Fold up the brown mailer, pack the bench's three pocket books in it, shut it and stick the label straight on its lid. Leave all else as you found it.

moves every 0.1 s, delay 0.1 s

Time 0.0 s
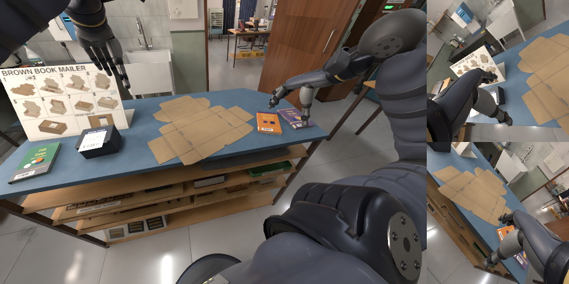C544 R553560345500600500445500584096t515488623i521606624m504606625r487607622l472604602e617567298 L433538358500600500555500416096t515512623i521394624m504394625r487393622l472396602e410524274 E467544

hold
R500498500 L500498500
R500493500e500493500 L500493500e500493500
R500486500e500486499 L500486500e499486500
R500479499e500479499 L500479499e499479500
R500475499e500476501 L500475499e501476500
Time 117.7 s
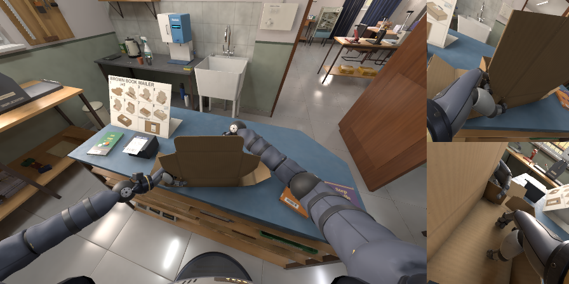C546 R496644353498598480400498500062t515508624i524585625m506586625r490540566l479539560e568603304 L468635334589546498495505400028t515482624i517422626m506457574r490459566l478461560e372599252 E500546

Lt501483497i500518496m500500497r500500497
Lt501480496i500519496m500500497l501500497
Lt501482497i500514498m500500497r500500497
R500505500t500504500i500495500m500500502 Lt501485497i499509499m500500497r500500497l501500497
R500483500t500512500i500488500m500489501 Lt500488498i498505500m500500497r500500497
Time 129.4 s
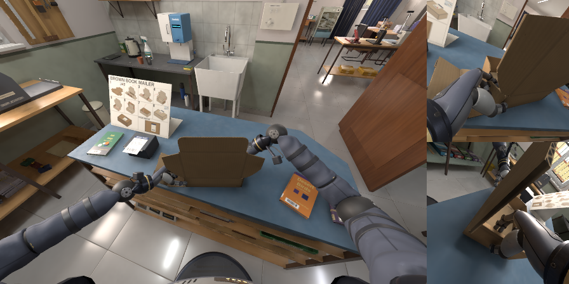C546 R525635345492600500400492500035t515522624i524572626m507572625r490540566l479539560e597606286 L468636333588547497495504400026t516481625i517424626m507457566r490458560l478459554e372599252 E500546

R504500501500500514500i499499499 Lt500496499i498506499m500499502
R504500501499500518500 Lr500499499l501500499
R504499501499500519500
R504499501500500520500 Lt500495499i498506499m500498501l500499499
R504500501500500519500m499499500 Lt501494499i499507499m500498500r500500498l500499499
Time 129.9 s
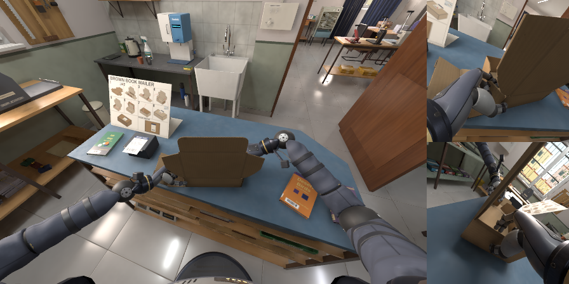C546 R525634345465594500406465500035t515522624i523572625m507572625r490540566l479539560e598610280 L468636333588547497495504400025t516481624i517425625m507458566r490458560l479460554e372599252 E500546

R502500501500500512500 Lm500498499l500499498
Lr499499498
R498502501500500493500i501499500
R497503501500500483500 Lt500494500i498504500
R496503501500500478500
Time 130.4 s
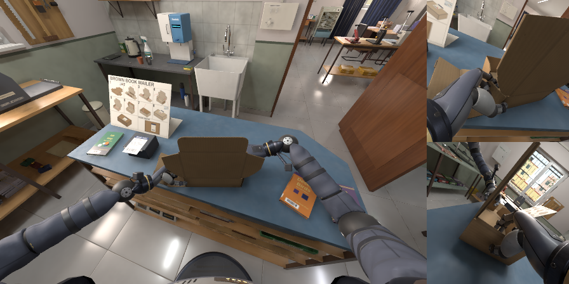C546 R525634345459591500409459500036t515521624i524572625m506572625r490540566l479539560e597612277 L467636333588547497495504400025t516481624i517426625m507456564r490458558l478459552e372599252 E500546

R496504501500500478500i500499501 Lt500495500
R498503501500500486500 Lt500496499i499503499m499500502r500501501l500500501
R500502501500500495500m501500500r500500501 Lt500498500i499502500m499500503r500501502
Lm500500504r500501503l501501502
Rm501500501 Li498502500l501501502
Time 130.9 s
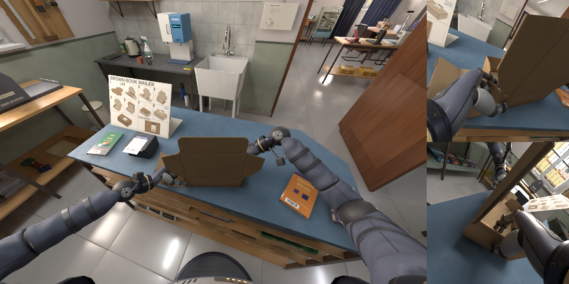C546 R525635345483599500401483500035t515522624i524572626m506572625r490540566l479539560e598607284 L468636333588547497495504400026t516481625i517424626m507457566r490459560l478460554e372599252 E500546

Lt500497499i498504499m500499503
R500502500500500499500i500498499
R500502500500500497500m500499500
R500502501499500496500i499498499 Lt500494499i499507499
R499501501499500496500 Lt500490499i499511499m500498500r500499498l500499498
R499501501500500495500 Lt500490499m500499499r500499497
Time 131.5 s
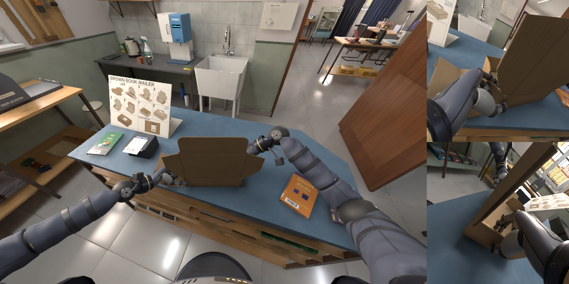C546 R525636345487599500401487500035t515522624i524572625m507572626r490540566l479539560e598607285 L468636333588547497495504400025t516481624i517425625m507458567r490459561l479460555e372599252 E500546

R499501501500500495500m500499499 Lt500491499i499509499m500499498l500499498
R500500501500500500500i500499500 Lt500493499i498506499r500499497l500499498
R502499501500500510500 Lt500495499i498503500m499498499r500499498
R505499500500500518500m499499500 Lt500496499i498501500m499499501r500501500l501500500
R505499500500500521500 Lt500497499i499500500m500500503r500501502l501501502
